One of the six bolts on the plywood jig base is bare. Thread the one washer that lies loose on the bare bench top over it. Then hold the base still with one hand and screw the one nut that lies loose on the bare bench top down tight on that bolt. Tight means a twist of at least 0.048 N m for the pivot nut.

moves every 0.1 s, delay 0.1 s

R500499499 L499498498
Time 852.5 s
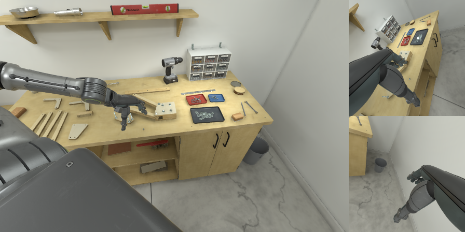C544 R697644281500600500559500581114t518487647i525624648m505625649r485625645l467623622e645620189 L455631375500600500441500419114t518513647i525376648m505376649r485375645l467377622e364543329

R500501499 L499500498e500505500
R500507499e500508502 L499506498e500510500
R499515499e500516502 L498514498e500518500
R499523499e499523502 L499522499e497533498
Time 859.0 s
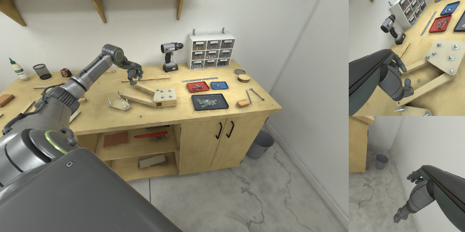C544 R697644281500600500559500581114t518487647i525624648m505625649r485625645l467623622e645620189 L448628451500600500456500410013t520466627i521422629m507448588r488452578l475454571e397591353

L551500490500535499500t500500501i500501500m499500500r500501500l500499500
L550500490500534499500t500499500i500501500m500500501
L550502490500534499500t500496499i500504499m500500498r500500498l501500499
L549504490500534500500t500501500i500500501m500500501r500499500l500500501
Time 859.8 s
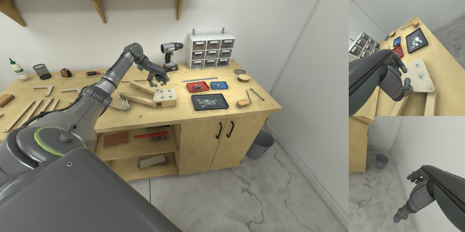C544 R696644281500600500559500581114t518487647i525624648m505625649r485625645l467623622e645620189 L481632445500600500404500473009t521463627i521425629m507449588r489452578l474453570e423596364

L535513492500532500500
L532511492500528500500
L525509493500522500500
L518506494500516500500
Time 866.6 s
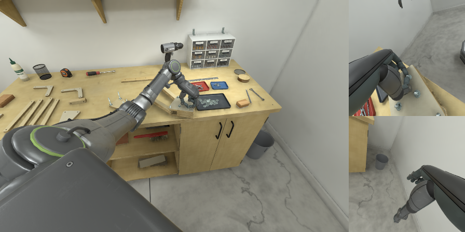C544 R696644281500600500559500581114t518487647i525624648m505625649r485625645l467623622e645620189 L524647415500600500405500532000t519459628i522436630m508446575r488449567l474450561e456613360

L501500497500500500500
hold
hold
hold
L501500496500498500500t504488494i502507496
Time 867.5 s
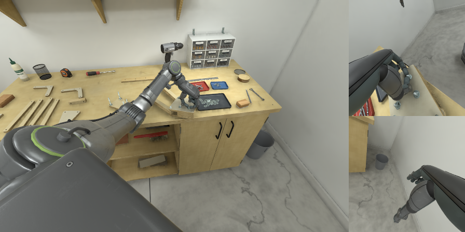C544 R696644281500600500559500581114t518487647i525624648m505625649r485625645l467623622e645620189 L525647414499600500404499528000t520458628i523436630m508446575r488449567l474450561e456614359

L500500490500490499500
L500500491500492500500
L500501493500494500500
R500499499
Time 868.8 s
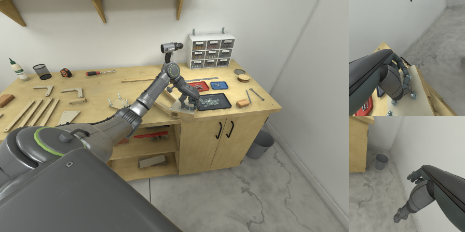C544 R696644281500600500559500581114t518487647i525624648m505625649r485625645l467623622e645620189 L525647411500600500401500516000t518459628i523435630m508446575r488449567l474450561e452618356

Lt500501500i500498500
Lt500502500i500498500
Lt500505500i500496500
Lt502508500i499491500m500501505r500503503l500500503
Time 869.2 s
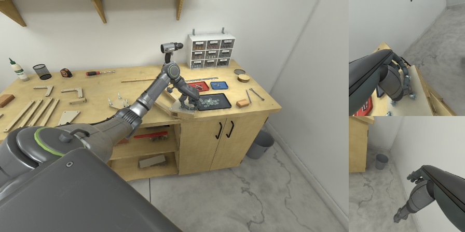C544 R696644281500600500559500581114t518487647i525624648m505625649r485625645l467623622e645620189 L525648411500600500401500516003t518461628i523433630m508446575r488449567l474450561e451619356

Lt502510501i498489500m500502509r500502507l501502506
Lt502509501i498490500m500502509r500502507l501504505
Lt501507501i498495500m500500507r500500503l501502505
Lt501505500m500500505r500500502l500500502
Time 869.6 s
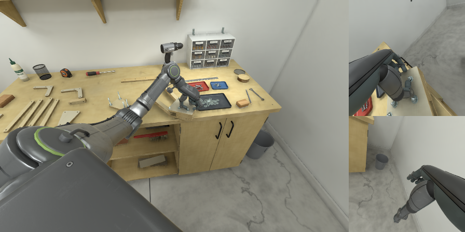C544 R696644281500600500559500581114t518487647i525624648m505625649r485625645l467623622e645620189 L525648411500600500401500516018t520470628i521420630m508448585r488452574l474453567e451619356

L498499499r500500502l501500502
L498498499r500500502l501500502
L499497499r500500502
L499495500t501501500r500500503l500500502
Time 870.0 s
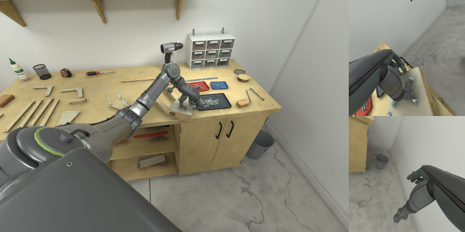C544 R696644281500600500559500581114t518487647i525624648m505625649r485625645l467623622e645620189 L525648411500600500401500516020t520472628i520420630m508448588r488452576l475453569e451619356

L499492500
L499488499t500499500
L497482500500498500500t499497500
L493475502500493500500t499496500
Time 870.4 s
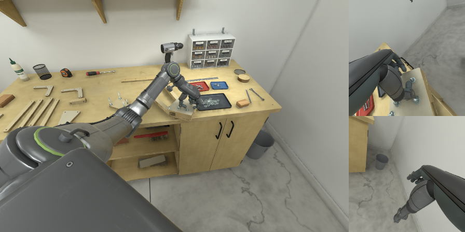C544 R696644281500600500559500581114t518487647i525624648m505625649r485625645l467623622e645620189 L525645411500600500401500516020t521472628i520420630m508448588r488452578l474453571e451618357

L483472508500487500500
L466477518500479499500t500498500
L450485527500473499500
L439493533500469499500
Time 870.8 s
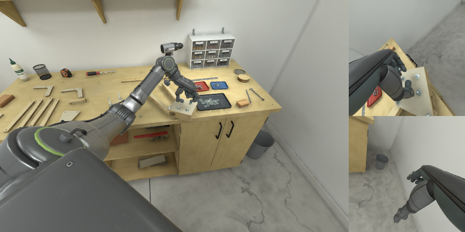C544 R696644281500600500559500581114t518487647i525624648m505625649r485625645l467623622e645620189 L518637415500600500400500498017t520469628i520420630m508448588r488452578l474453571e445615359

L435497536500468500500
L434499536500467500500
L435499536501467500500
L435500535501468500500
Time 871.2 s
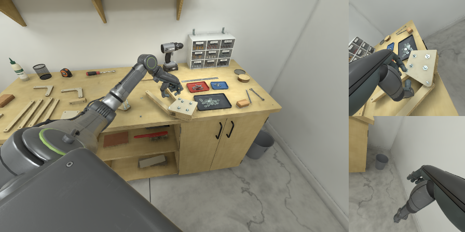C544 R696644281500600500559500581114t518487647i525624648m505625649r485625645l467623622e645620188 L496636427500600499408500460016t520468628i520420630m508448588r488452578l474453571e425610357

L434499536501468500500
L434499536501468500500
L434499536501468500500
L434500535501468501500
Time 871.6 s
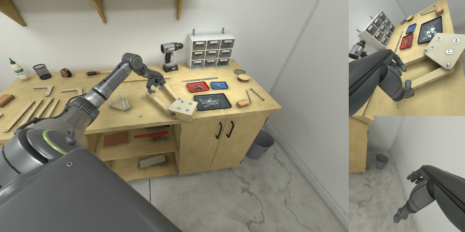C544 R696644281500600500559500581114t518487647i525624648m505625649r485625645l467623622e645620189 L474636440501600500430500428016t520468628i520420630m508448588r488452578l474453571e410604355

L437501534501468501500
L441506532501468501500
L451514526501473501500
L466525518500483501500
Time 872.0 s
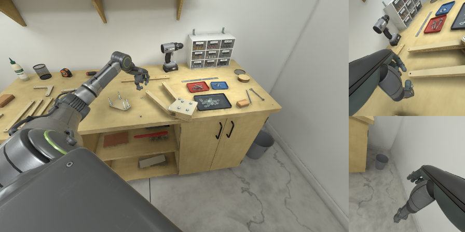C544 R697644281500600500559500581114t518487647i525624648m505625649r485625645l467623622e645620189 L452637453501600500462500407016t520468628i520420630m508448588r488452578l474453571e403598354

L481532510500492501500
L492534503
L498531500
L500523498
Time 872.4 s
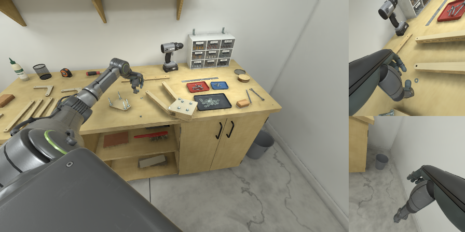C544 R697644281500600500559500581114t518487647i525624648m505625649r485625645l467623622e645620189 L445648456500600499473499404016t520468628i520420630m508448588r488452578l474453571e405601353

L501516498501500500500
hold
hold
hold
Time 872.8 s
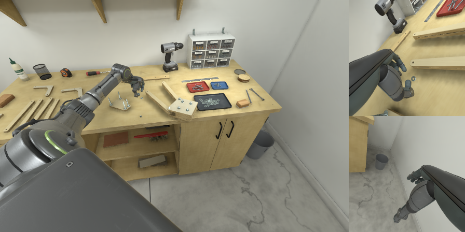C544 R696644281500600500559500581114t518487647i525624648m505625649r485625645l467623622e645620189 L445653456500600500473500404016t520468628i520420630m508448588r488452578l474453571e406605352

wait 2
L500503499
L500508499
L500515500
L501519500
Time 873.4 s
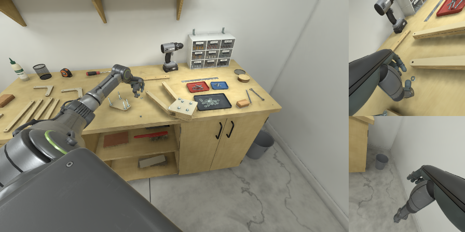C544 R697644281500600500559500581114t518487647i525624648m505625649r485625645l467623622e645620189 L445655457500600500473500404016t520468628i520420630m508448588r488452578l474453571e407605352

L501518500
L501514499
L500510498
L500508498
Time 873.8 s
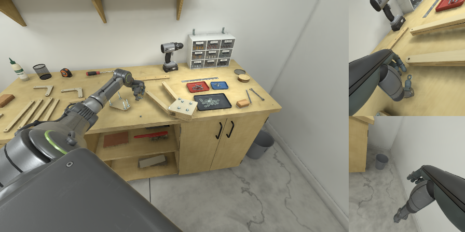C544 R696644281500600500559500581114t518487647i525624648m505625649r485625645l467623622e645620189 L446661457500600500473500404016t520468628i520420630m508448588r488452578l474453571e409608351

L499506499
L499504499
hold
hold
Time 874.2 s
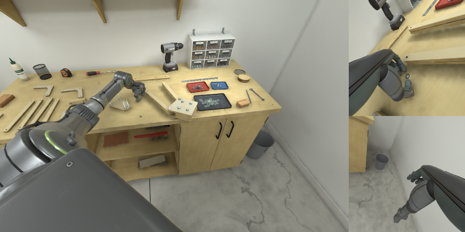C544 R696644281500600500559500581114t518487647i525624648m505625649r485625645l467623622e645620189 L446663457500600500473500404016t520468628i521421629m508448588r488452578l474453571e410609351

hold
L499501498t500497500i500503501
L499500498t500496500i500504501
Li501505501
Lt501497500i501505500
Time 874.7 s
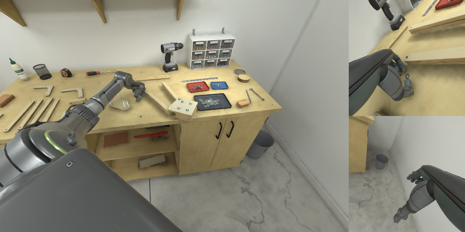C544 R697644281500600500559500581114t518487647i525624648m505625649r485625645l467623622e645620189 L446663457500600501473501404012t520466628i521424629m508448588r488452578l474453571e410609351

Li500505500
L499500498t500498500i500505500
Lt500498500i500504501
Lt500497500i501504501
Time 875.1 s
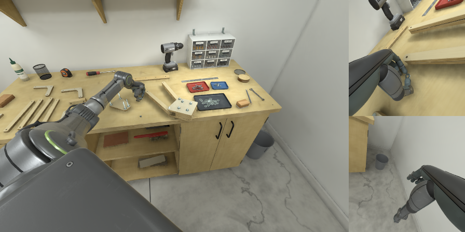C544 R696644281500600500559500581114t518487647i525624648m505625649r485625645l467623622e645620189 L446663457500600500473500404006t521463628i521430629m508448588r488452578l474453571e410609351

Lt500497500i501504501
Lt500499500i500502500
Lt500498499i500502499m500500499l501500499
Lt500496498i500503498m500500496r500500496l501500497
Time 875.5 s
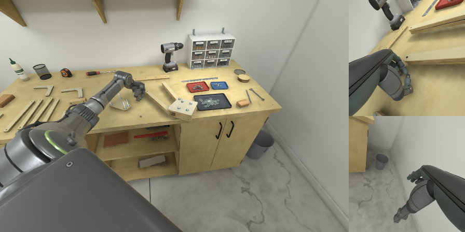C544 R696644281500600500559500581114t518487647i525624648m505625649r485625645l467623622e645620189 L446663457500600500473500404004t521462629i522432630m508448588r488452578l474453571e410609351

hold
Lt501495498i501505498m500500496l501500497
L499499499m500500496r500500497l501499497
L499495499m500500496r500500497
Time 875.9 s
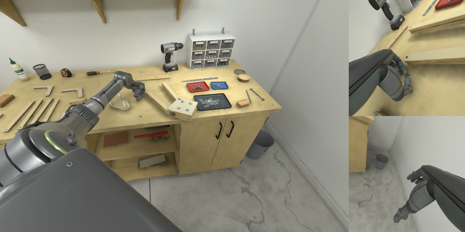C544 R696644281500600500559500581114t518487647i525624648m505625649r485625645l467623622e645620189 L446663457500600500473500404004t521462628i522432630m508448583r488452574l475453567e410609351

L499492499t500495498m500500496r500499497l500500497
L500488499m500500497r500499497l500500497
L500487498t500496498i500503498m500499498l500499498
L500486498t500497498m500499500r500499499l500499500
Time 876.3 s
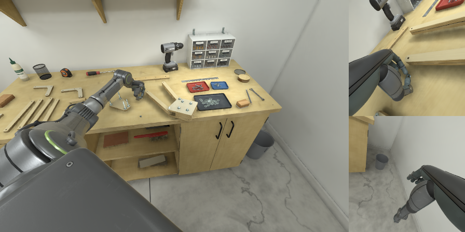C544 R696644281500600500559500581114t518487647i525624648m505625649r485625645l467623622e645620189 L446661457500600500473500404004t521462629i522432630m508448578r488451570l475452564e409608351

L500487498m500500502r500499501
L500489499l500500501
L500492499
hold
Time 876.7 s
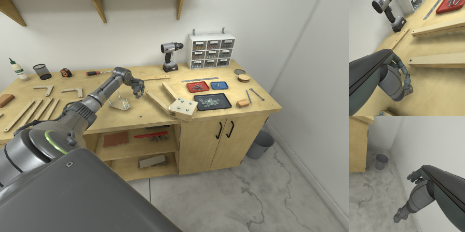C544 R697644281500600500559500581114t518487647i525624648m505625649r485625645l467623622e645620189 L446657457500600500473500404004t521462628i522432630m508448580r488450571l474452564e408607352

hold
hold
L501487498
L503473496
L506454494
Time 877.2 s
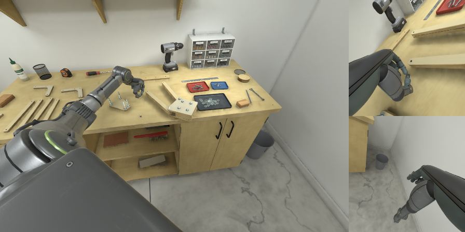C544 R697644281500600500559500581114t518487647i525624648m505625649r485625645l467623622e645620189 L446656457500600500473500404004t521462628i522432630m508448580r488450571l474452564e407606352

L511444489
L523449479
L536462467
L546479459t500496499
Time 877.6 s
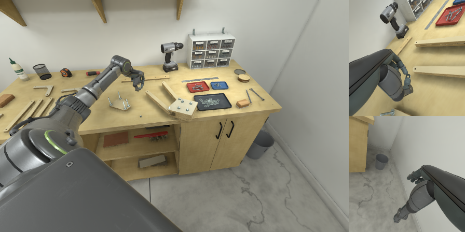C544 R697644281500600500559500581114t518487647i525624648m505625649r485625645l467623622e645620189 L451638452500600501473501404004t521462628i522432630m508448580r488450571l474452564e403600353

L551491455i501504498
L554498453t501495498m500499499r500500499l501500499
L555499453m500499498r500499498
L555499453m500499498l500499498
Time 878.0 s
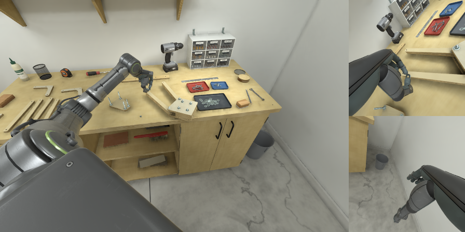C544 R697644281500600500559500581114t518487647i525624648m505625649r485625645l467623622e645620189 L466635439500600501473501404004t521462629i522432630m508448580r488450571l474452564e405605351

L555499453t500495498m500500498r499499498
L555499453
L553500455
L543505463
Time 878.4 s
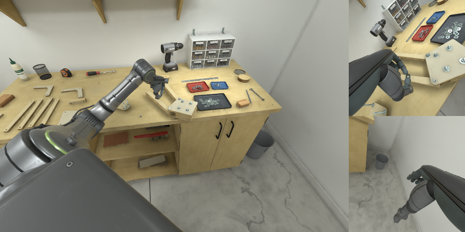C544 R696644281500600500559500581114t518487647i525624648m505625649r485625645l467623622e645620189 L485635424500600501473501404004t521462628i522432630m508447577r488449569l474451562e416616349

L530510473
L516512485
L507511493
Lt500496499i500503499
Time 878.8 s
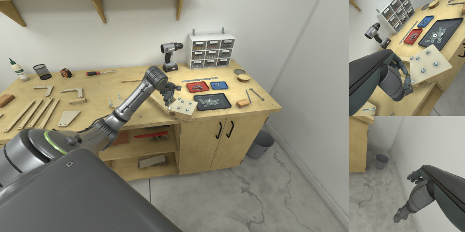C544 R696644281500600500559500581114t518487647i525624648m505625649r485625645l467623622e645620189 L497638413500600501473500404004t521462628i522432630m508447577r488449568l474451562e428627345

L499503499m500500502r500501501l501501501
Lr500501502l501501502
Lm500500503r500501503
Ll501501502
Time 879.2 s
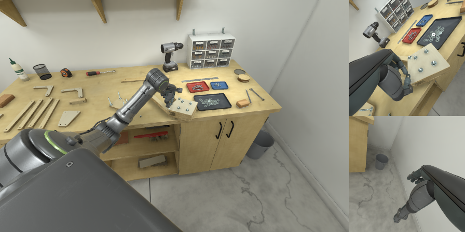C544 R696644281500600500559500581114t518487647i525624648m505625649r485625645l467623622e645620189 L497639413500600500473500404004t521461629i522432630m508447578r488450570l474452563e429628344

hold
hold
hold
hold
L499499500
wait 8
L494505501
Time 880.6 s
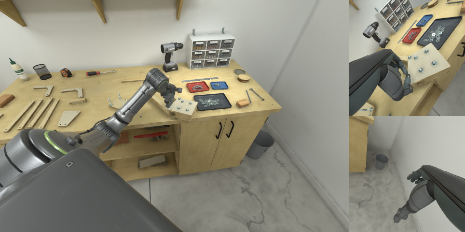C544 R696644281500600500559500581114t518487647i525624648m505625649r485625645l467623622e645620189 L497639413500600500473500404004t521461629i522432630m508447580r488451572l475452565e429627345

L490509503
L490511503
L493509501
L497507500
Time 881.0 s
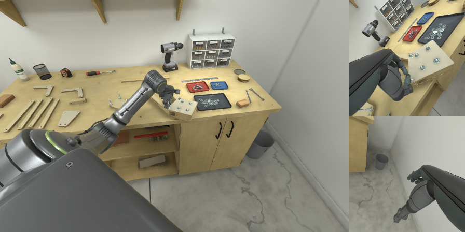C544 R696644281500600500559500581114t518487647i525624648m505625649r485625645l467623622e645620189 L495642414500600500473500404004t521461629i522432630m508447580r488451572l475452565e426628344

L499504499
L500502499
hold
L499500499
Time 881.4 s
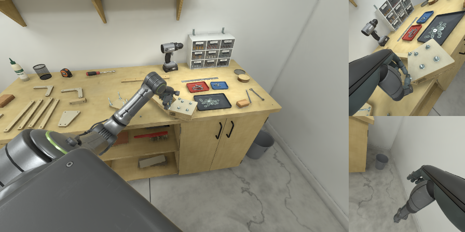C544 R696644281500600500559500581114t518487647i525624648m505625649r485625645l467623622e645620189 L495644414500600500473500404004t521461629i522432630m508447580r488451572l475452565e426629343

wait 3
L500500500
L500501500
L499501500
L498500500
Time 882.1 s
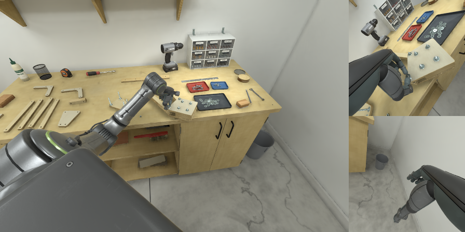C544 R696644281500600500559500581114t518487647i525624648m505625649r485625645l467623622e645620189 L495644414500600500473500404004t521461629i522432630m508447580r488451572l475452565e426629342

hold
L498500499
L499500498
hold
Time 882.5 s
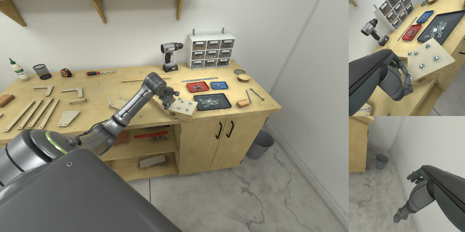C544 R696644281500600500559500581114t518487647i525624648m505625649r485625645l467623622e645620189 L495645414500600500473500404004t521461629i522432630m508447580r488451572l475452565e426629342

L500500498
hold
L501499499
L501499500
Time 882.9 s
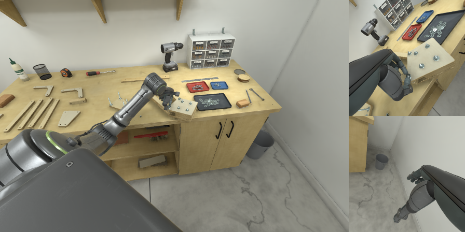C544 R696644281500600500559500581114t518487647i525624648m505625649r485625645l467623622e645620189 L495645414500600500473500404004t520461629i522432630m508447580r488451572l475452565e426629342

hold
L500499501
L499499501
L498499500
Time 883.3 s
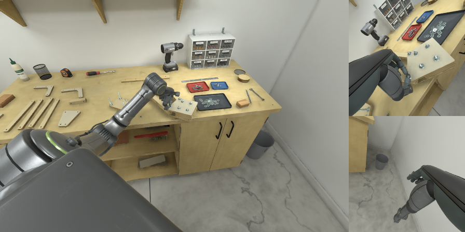C544 R696644281500600500559500581114t518487647i525624648m505625649r485625645l467623622e645620189 L495645414500600500473500404004t520461629i522432630m508447580r488451572l475452565e426629342

Lt501496498i501504498
L498500498m500500499r500500499l500499499
Lt501497498i501503499
L499500498m500501500
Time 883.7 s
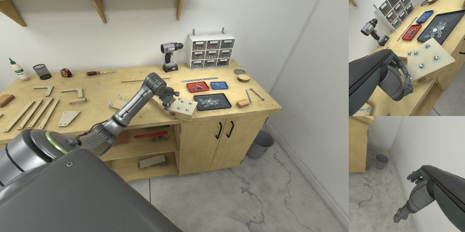C544 R696644281500600500559500581114t518487647i525624648m505625649r485625645l467623622e645620189 L495645414500600500473500404004t521462629i522432630m508447580r488451572l475452565e426629342

L500499498l501500501
Li500503498m500500501r500500501
L500500499
L500500500
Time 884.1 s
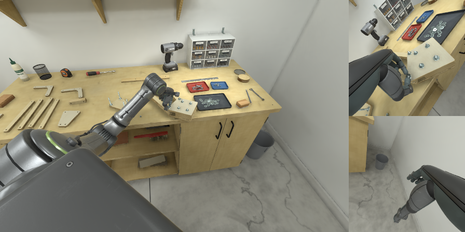C544 R696644281500600500559500581114t518487647i525624648m505625649r485625645l467623622e645620189 L495645414500600500473500404004t521461628i522432631m508448580r488451571l475452565e426629342

hold
hold
hold
L499502499
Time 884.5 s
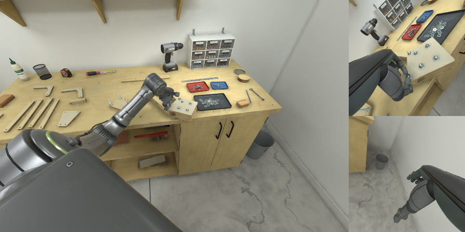C544 R696644281500600500559500581114t518487647i525624648m505625649r485625645l467623622e645620189 L495645414500600500473500404004t521462628i522432630m508448580r488451572l475452565e426629342

L499505499
L499506499
L499506499
L499504499
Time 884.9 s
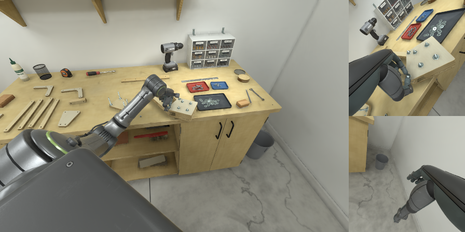C544 R696644281500600500559500581114t518487647i525624648m505625649r485625645l467623622e645620189 L495647414500600500473500404004t521462628i522432630m508448580r488451572l475452565e426630341

L500503499
hold
hold
hold
